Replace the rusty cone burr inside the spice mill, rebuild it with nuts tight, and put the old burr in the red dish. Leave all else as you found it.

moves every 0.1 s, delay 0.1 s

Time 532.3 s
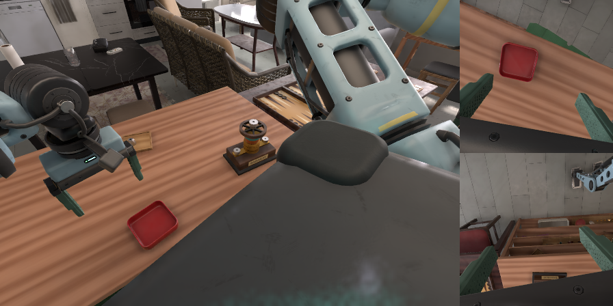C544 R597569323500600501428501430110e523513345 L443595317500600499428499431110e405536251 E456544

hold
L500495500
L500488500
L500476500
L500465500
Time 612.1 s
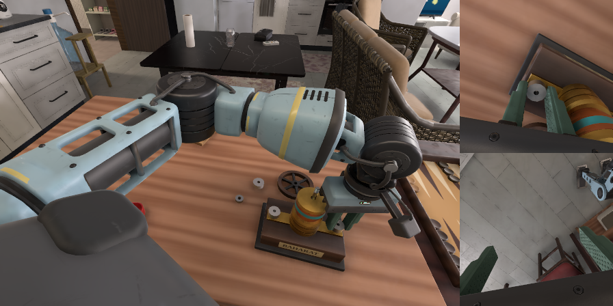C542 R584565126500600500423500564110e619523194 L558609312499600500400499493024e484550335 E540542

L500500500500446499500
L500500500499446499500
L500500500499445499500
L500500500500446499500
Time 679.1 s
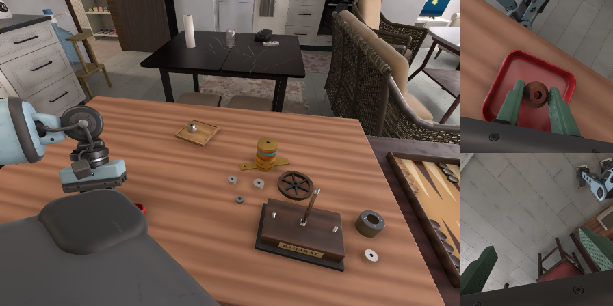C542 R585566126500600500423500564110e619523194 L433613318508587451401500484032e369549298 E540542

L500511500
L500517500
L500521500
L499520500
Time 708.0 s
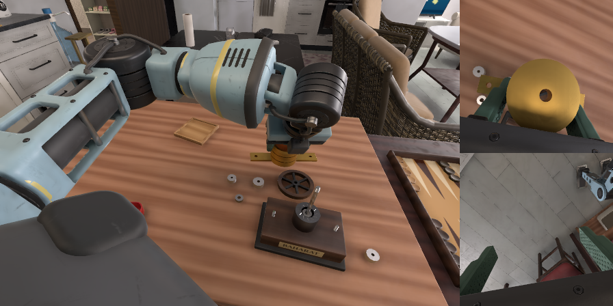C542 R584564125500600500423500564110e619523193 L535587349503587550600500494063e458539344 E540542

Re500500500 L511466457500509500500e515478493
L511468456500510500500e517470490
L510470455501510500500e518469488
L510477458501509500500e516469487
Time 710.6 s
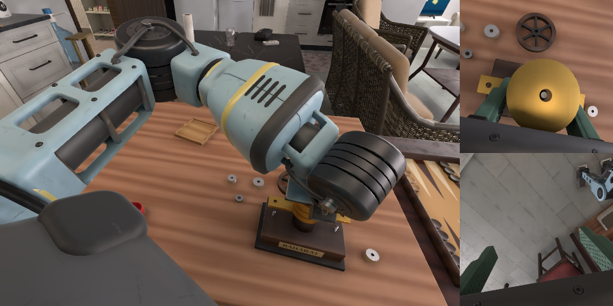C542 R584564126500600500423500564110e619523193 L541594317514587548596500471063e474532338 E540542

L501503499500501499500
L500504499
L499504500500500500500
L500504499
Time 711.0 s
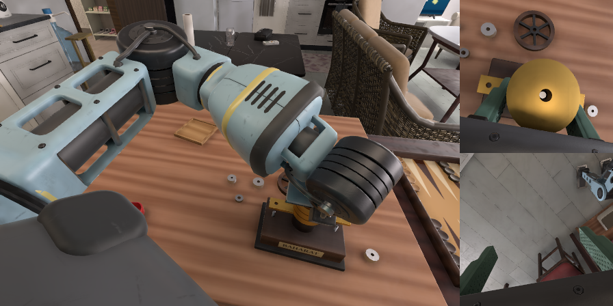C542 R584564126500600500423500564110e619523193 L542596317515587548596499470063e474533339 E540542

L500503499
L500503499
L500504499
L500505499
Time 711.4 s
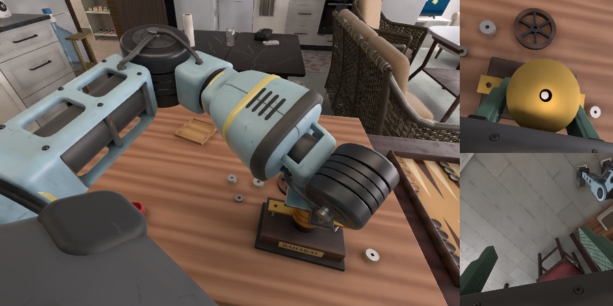C542 R584564126500600500423500564110e619523193 L542598317515587548596500471063e475535339 E540542

L500504499
L499504499
L499504500
L500504500
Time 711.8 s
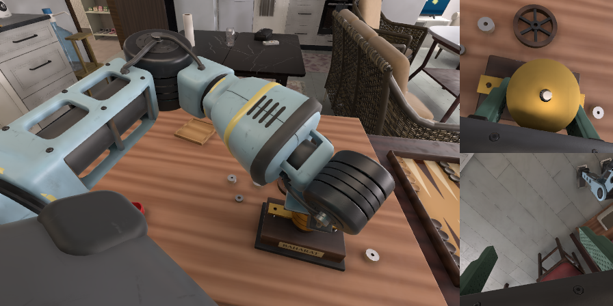C542 R584564126500600500423500564110e619523193 L542601317515587548596500471063e475536339 E540542

L500503500
L500503499
L500504499
L500504500
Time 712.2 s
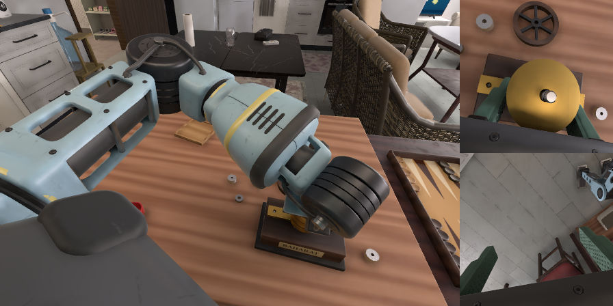C542 R584564126500600500423500564110e619523193 L542603317515587547596500471063e475538339 E540542

L500503500
L500503500
L500504499
L499504499
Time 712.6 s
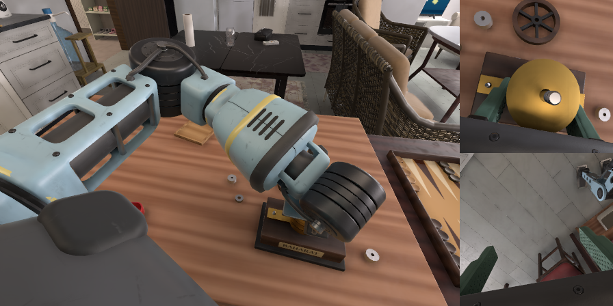C542 R584564126500600500423500564110e619523193 L542605317515587547596500471063e476539339 E540542

L499504499
L500498499
hold
L500498500
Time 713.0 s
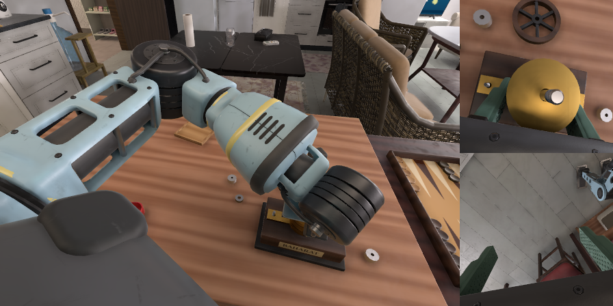C542 R584564126500600500423500564110e619523193 L542606317515587548596500471063e476540339 E540542

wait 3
L500499500
L500500500
hold
hold
L500498500
hold
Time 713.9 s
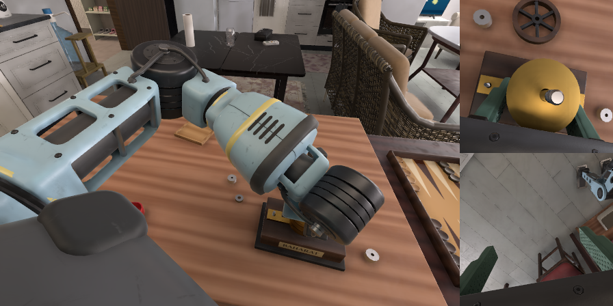C542 R584564126500600500423500564110e619523193 L542606317515587548596500471063e476540339 E540542

hold
hold
L500500500500500500513
hold
hold
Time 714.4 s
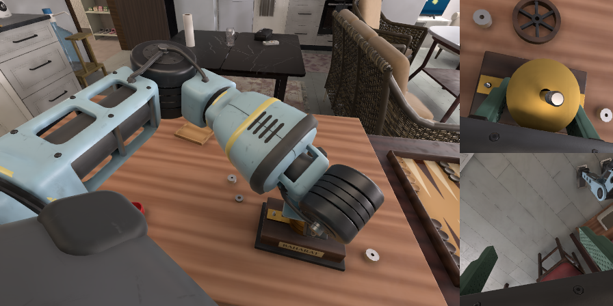C542 R584564126500600500423500564110e619523193 L542606317515587548596500471067e476540339 E540542

hold
L500498500
L499493500
L499482499
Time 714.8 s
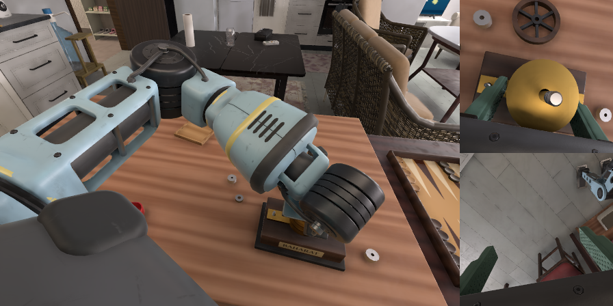C542 R584564126500600500423500564110e619523193 L542605317515587548596500470076e476540339 E540542

L500467499
L500456500
L498453502500499500500e492473498
L493460506498495501500e489475499
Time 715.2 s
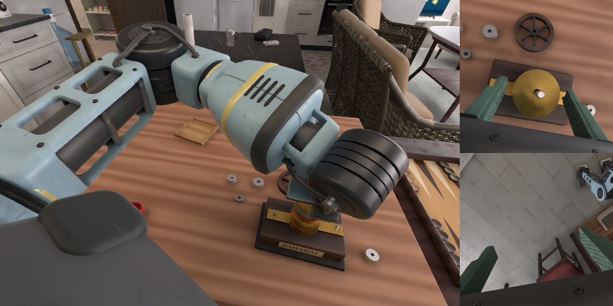C542 R584564126500600500423500564110e619523193 L542590317515587547596500471076e474533339 E540542

L484476515494487501500
L476495524491480501500
L469512530489474501500
L466522532488472500460
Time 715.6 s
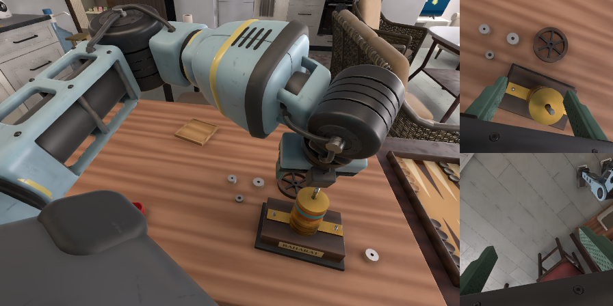C542 R584565126500600500423500564110e619523194 L534583325504591541600499493076e467528340 E540542

L467527532488472499460
L468529532488472497461
L469529531488472496500e462518505
L470529531489473495500
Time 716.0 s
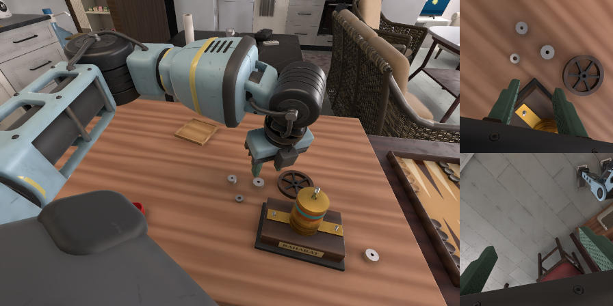C542 R584565126500600500423500564110e619523194 L520595339492597522594499535037e451537345 E540542

L471530530490474494500
L472530530491474494500
L475532528492476494500
L480529522495481494500
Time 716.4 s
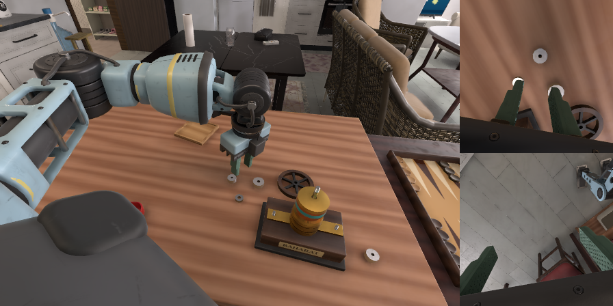C542 R584564125500600500423500564110e619523193 L508607352495600504572500569034e435545345 E540542

L488522514497488496500
L495514507499495498500
hold
L500501500
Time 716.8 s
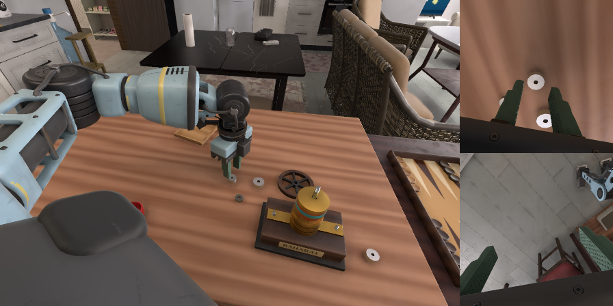C542 R584564125500600500423500564110e619523193 L503616357500600500561500579034e428550344 E540542

L500500499500500500500
hold
L500503500
L500510500
L500516499
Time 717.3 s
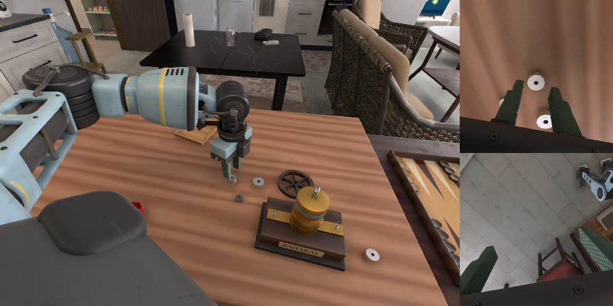C542 R584564126500600500423500564110e619523193 L503616357500600500561500579034e428550344 E540542

L500518499e502503500
L500514500
hold
L500502500
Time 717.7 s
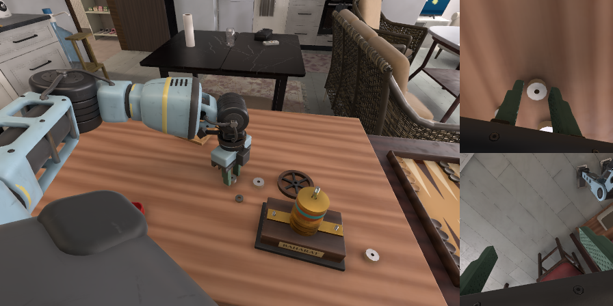C542 R584565126500600500423500564110e619523193 L503623357500600500561500579034e429552344 E540542

L500500500500500500466
hold
L500500500
hold
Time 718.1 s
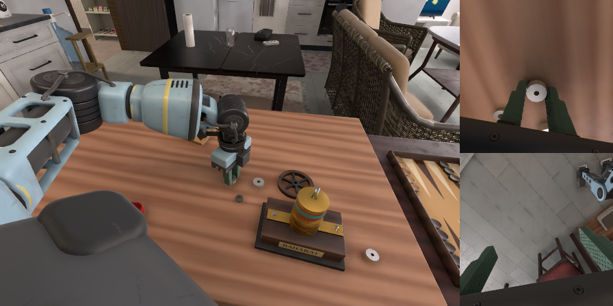C542 R584565126500600500423500564110e619523193 L503624357500600500561500579025e429552344 E540542

hold
hold
L500494500
L501487499
L504477491500501500500
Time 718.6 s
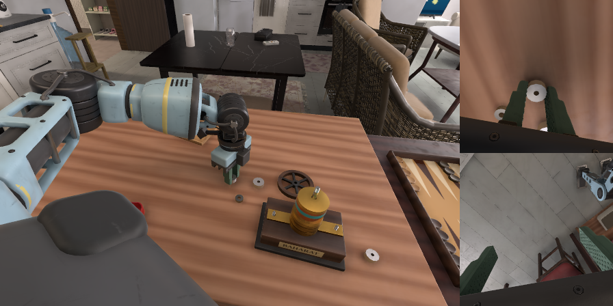C542 R584564126500600500423500564110e619523193 L503622357500600500561500579024e429552344 E540542

L508471482500502500500
L514471471500504500500
L518476463500505500500
L520481459500505500500
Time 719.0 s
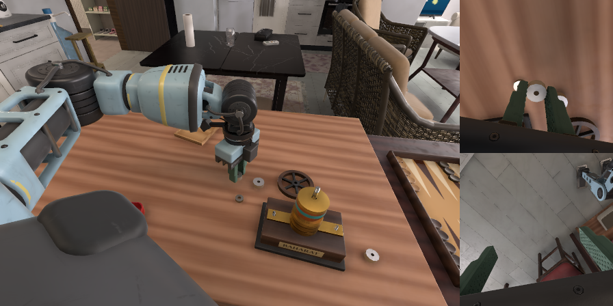C542 R584565126500600500423501564110e619523193 L508611347500600500564500577024e430549344 E540542

L520483458500506500500e521490503
L521485458499506500500
L521487458499505500500
L522492460500505500500
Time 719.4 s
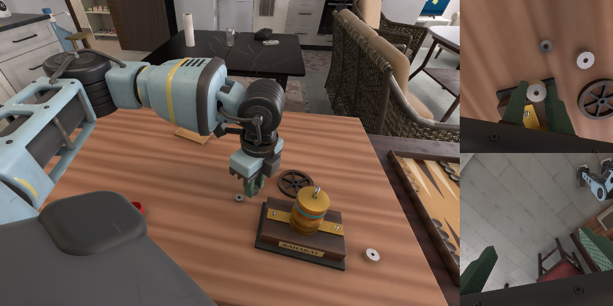C542 R584564125500600500423501564110e619523193 L516603329500600500570500571024e439544345 E540542

L521497465500505500500
L517502477
L511506488
L505505496
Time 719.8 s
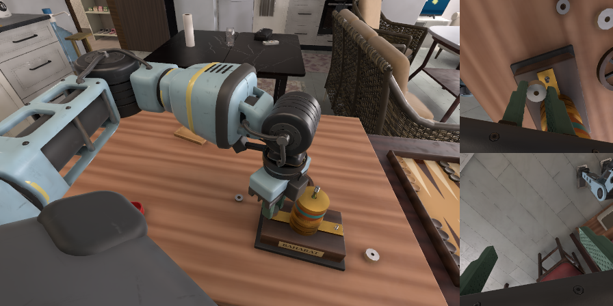C542 R584564125500600500423500564110e619523193 L524602316500600500574500567024e451544345 E540542

L501502499
L500500500500501500500
hold
hold
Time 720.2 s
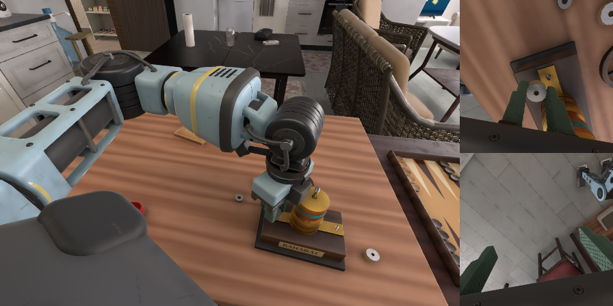C542 R584564125500600500423500564110e619523193 L525603316500600500575500567024e453545345 E540542

L500500501
L500501502
L501501504
L501501505
L501502505
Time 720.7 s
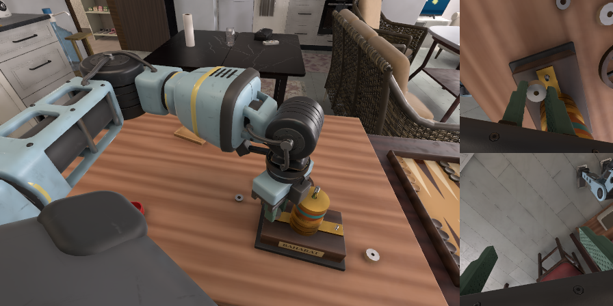C542 R584564125500600500423500564110e619523193 L525604317500600500575500567024e453545345 E540542

L501502505
L501501505
L502501505
L502502505
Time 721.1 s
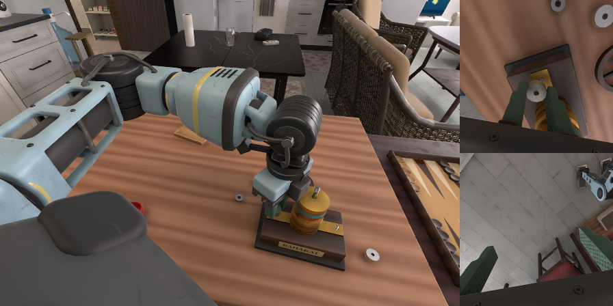C542 R584564125500600500423500564110e619523193 L525604319500600500575500567024e453545345 E540542

L501503503
L500504502e499498500
L500505501
L500505501
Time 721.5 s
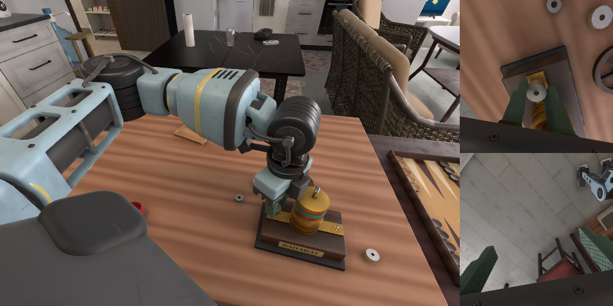C542 R584564125500600500423500564110e619523193 L526606320500600500575500567024e453546345 E540542

L500506500
L500505500
L500505500
L500505500
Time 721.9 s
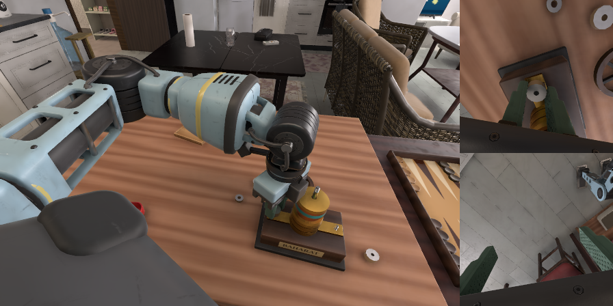C542 R584564126500600500423500564110e619523193 L526608320500600500575500567024e453547345 E540542

L500500500
hold
hold
hold
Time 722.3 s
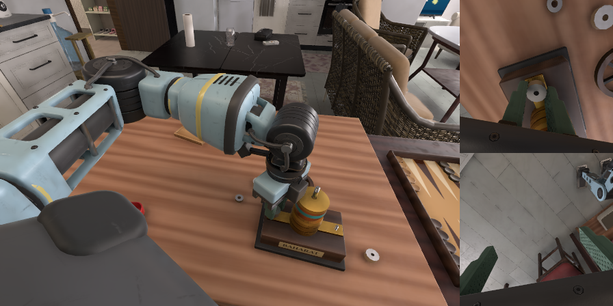C542 R584564126500600500423500564110e619523193 L526609320500600500575500567024e453547345 E540542

hold
hold
L500500500500522500500
L500500500500544500500
L500500500501552500500
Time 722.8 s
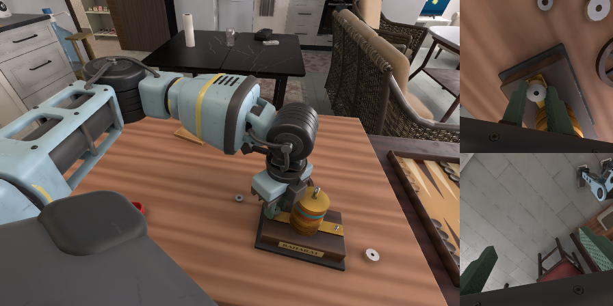C542 R584564126500600500423500564110e619523193 L526609320500600500587500548024e453547345 E540542

L500500500501552500500e500497500
L500500500501553500500
L500500500501553500500
L500500500501553500500
